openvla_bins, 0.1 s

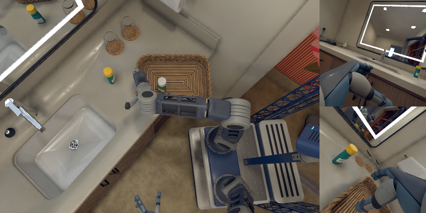R -92 -114 1017, -4 -1 100, -29 -96 -2, 70, tips 13 -2 104, 20 81 106, 6 81 106, -8 34 55. L -50 392 986, -20 -85 48, 95 -5 30, 81, tips 13 10 103, 18 -89 104, 3 -89 105, -11 -90 102. Camera 1934, 0 -28 -96

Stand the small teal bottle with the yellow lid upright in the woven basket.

119 125 129 124 117 137 224 128 128 128 128 128 128 128 128 128 128 128 128 128 128 128 128 128 128 255 128 128 128 128 128 128 128 128 128 128 128 128
